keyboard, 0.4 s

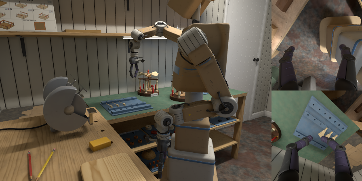R -18 231 1398, -4 100 2, -52 0 -86, 23, tips 0 -20 146, 0 19 146. L 121 559 760, 0 100 0, 30 0 95, 126, tips 0 75 146, 0 -74 147. Base. Camera 1263, 0 24 97, 100 1 0

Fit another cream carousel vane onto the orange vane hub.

R> x1 B 17 43 4.8
